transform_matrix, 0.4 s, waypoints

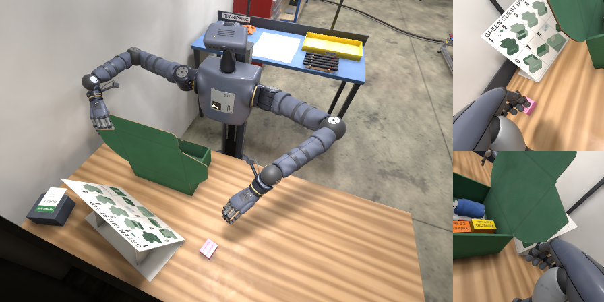R 431 -457 192, 15 14 -98, 72 66 21, 64, tips 15 8 124, 21 86 125, 4 86 125, -13 87 122, -28 89 109. L 578 242 130, 6 -6 -100, -75 66 -8, 80, tips 15 1 125, 21 -94 126, 4 -94 125, -12 -95 122, -28 -95 107. Base. Camera 970 329 962, -61 -21 -76, -35 93 2
right matrix: -0.680 0.718 0.149 0.431 0.733 0.665 0.142 -0.457 0.003 0.206 -0.979 0.192; gripper: 0.064; thumb: 0.015 0.008 0.124; index: 0.021 0.086 0.125; middle: 0.004 0.086 0.125; ring: -0.013 0.087 0.122; little: -0.028 0.089 0.109
left matrix: -0.660 -0.749 0.057 0.578 -0.751 0.657 -0.056 0.242 0.004 -0.080 -0.997 0.130; gripper: 0.080; thumb: 0.015 0.001 0.125; index: 0.021 -0.094 0.126; middle: 0.004 -0.094 0.125; ring: -0.012 -0.095 0.122; little: -0.028 -0.095 0.107
base: 0.000 0.000 0.000

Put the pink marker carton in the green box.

right matrix: -0.680 0.718 0.148 0.431 0.733 0.665 0.143 -0.458 0.004 0.206 -0.979 0.191; index: 0.021 0.087 0.125; middle: 0.004 0.087 0.125
left matrix: -0.277 -0.961 0.022 0.716 -0.961 0.277 -0.002 0.183 -0.004 -0.022 -1.000 0.058; little: -0.028 -0.096 0.107
